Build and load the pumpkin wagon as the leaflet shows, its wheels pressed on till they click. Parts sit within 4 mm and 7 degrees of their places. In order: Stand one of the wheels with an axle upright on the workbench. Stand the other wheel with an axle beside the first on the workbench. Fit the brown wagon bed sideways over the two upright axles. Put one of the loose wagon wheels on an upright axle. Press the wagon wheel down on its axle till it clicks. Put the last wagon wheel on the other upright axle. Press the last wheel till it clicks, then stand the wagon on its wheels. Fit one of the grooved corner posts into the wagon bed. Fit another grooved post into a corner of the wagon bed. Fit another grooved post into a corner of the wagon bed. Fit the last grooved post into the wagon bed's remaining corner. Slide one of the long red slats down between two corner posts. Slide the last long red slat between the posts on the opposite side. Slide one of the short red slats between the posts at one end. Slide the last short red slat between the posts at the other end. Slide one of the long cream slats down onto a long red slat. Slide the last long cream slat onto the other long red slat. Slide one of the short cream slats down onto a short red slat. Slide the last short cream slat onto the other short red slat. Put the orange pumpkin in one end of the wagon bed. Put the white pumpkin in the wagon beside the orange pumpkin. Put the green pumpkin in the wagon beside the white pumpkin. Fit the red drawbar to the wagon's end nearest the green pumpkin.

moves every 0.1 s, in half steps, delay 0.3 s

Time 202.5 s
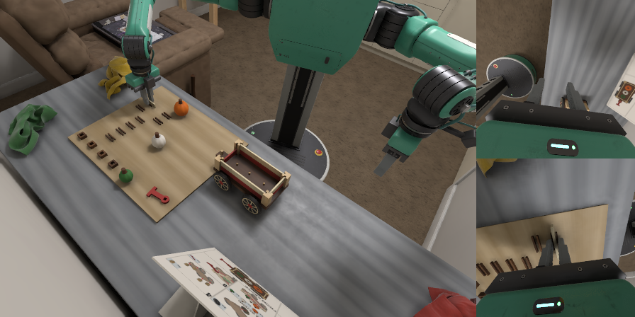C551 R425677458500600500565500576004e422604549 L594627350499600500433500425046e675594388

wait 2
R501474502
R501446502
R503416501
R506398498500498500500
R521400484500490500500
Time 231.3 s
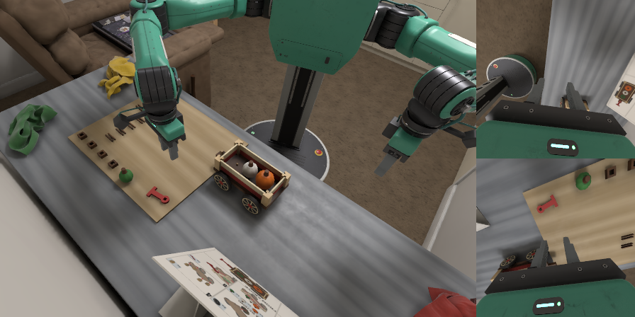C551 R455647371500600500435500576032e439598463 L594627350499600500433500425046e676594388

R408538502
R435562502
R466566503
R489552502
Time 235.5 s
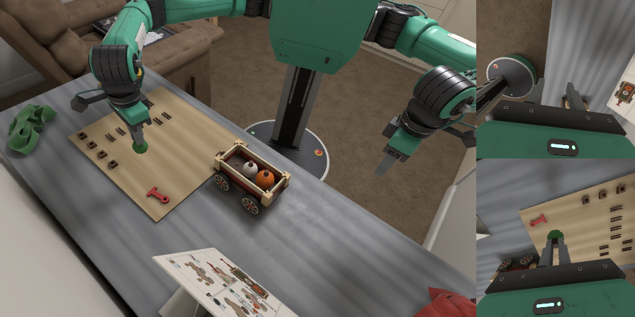C551 R445637372500600500432500573011e438594465 L594627350499600500433500425046e676594388

R610498512502494499500
R612498511502494499500
R612500511500494500500
R611500514499494498500
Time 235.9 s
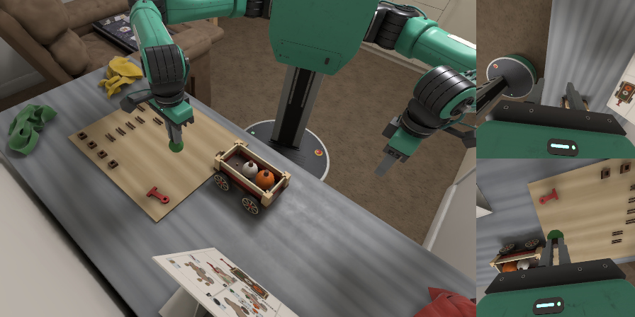C551 R471636375499600500428499570011e440594461 L594627350499600500433500425046e676594388

R609500513501494497500
R603508512502494499500
R593520511500494500500
R558534508500496500500
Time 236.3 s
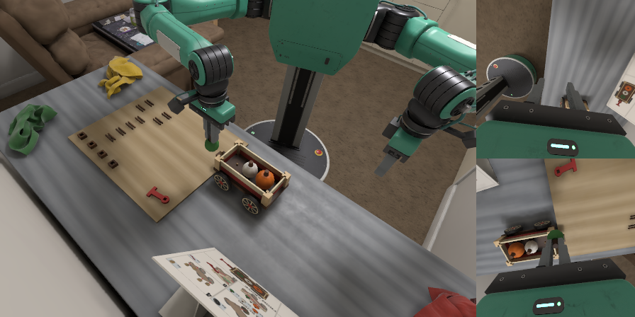C551 R492637376499600500425499567011e444594457 L594627349499600500433500425046e676594388

R522538505
R501526502
hold
hold
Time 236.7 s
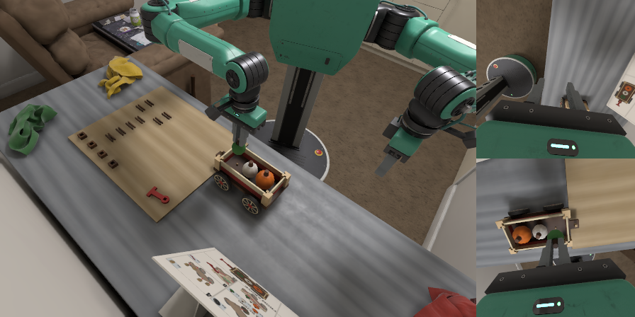C551 R508642378499600501423499564011e450595450 L595627349499600500433500425046e676594388

hold
hold
hold
R498498504
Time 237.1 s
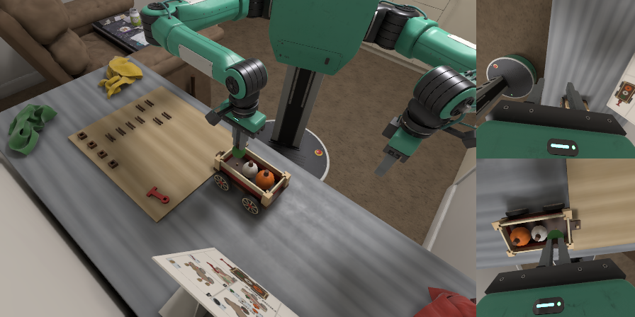C551 R507644377499600501423499564011e450597450 L594627350499600500433500425046e676594388

hold
R498498504
hold
hold
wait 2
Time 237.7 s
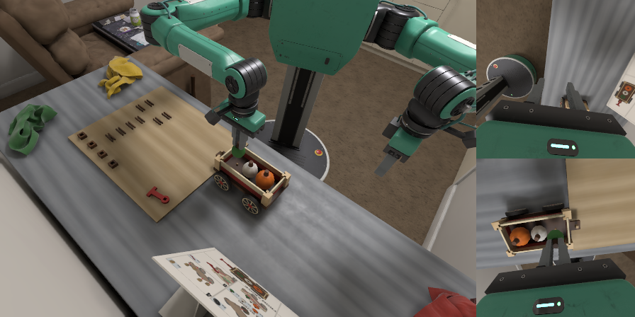C551 R507644378499600501423499564011e450597450 L594627349499600500433500425046e676594388

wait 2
R499518503
R501538502e500512500
R499546503e502518496
R499536503
R500524504
R499516503
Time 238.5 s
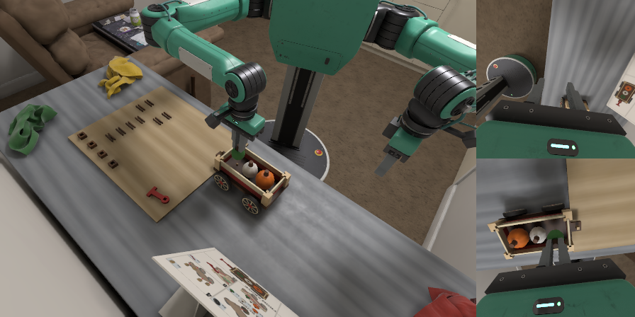C551 R507649378499600501423499564011e450599450 L595627350499600500433500425046e676594388

R501510502
R499508503
hold
hold
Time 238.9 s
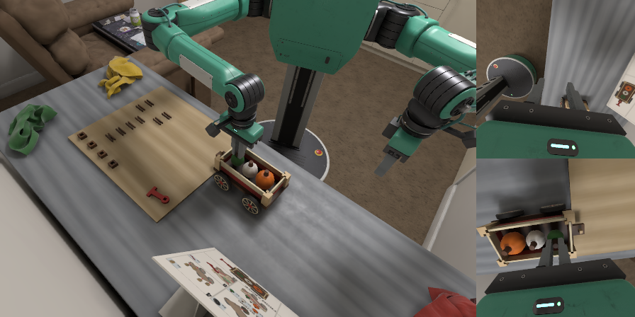C551 R507655378499600501423499564011e450602450 L594627350499600500433500425046e676594388

hold
R501502502
R501506502
hold
R498500501
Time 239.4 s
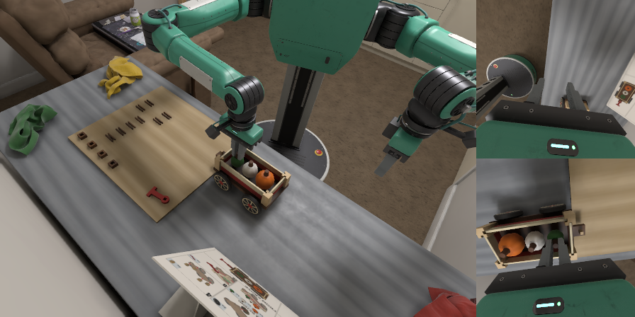C551 R507656378499600501423499564011e450602450 L594627349499600500433500425046e676594388

hold
hold
R499500503500500500510
hold
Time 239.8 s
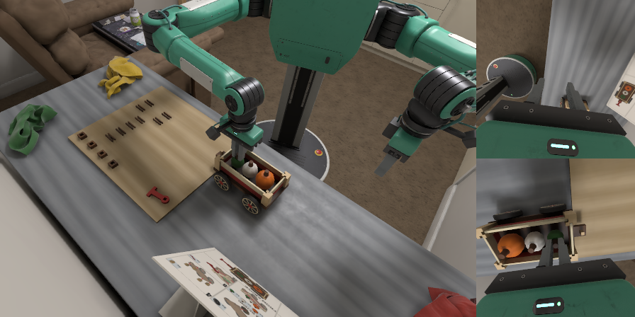C551 R507657378499600501423499564011e450603450 L595627350499600500433500425046e676594388

hold
hold
hold
hold
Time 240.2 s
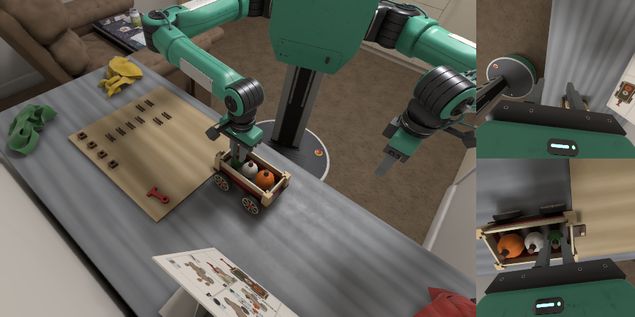C551 R507657378499600501423499564021e450603450 L594627349499600500433500425046e676594388

R499470503
R496446500500504500511
R473444491498520501500
R446460483500538500500
R427478476499550498500
R420492473499556498500
